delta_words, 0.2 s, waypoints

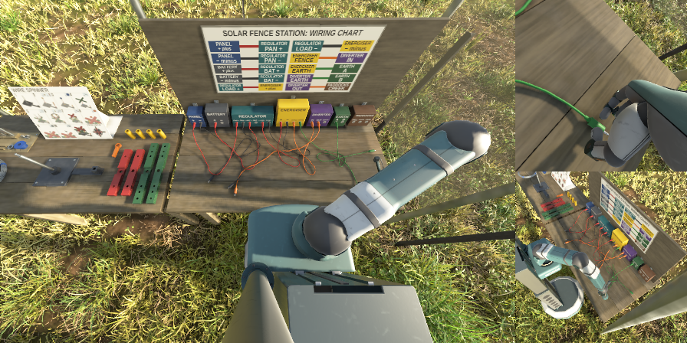R 555 869 336, -57 82 2, 82 57 2, 10, tips 18 30 106, 18 63 108, 7 46 62. Base. Head 0 64. Camera 896, 0 90 44, 100 0 0

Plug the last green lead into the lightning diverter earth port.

R up 29 tipnear 2 ccw 9 tipleft 2 open 8t499495500i499506500m500500507 B500500500
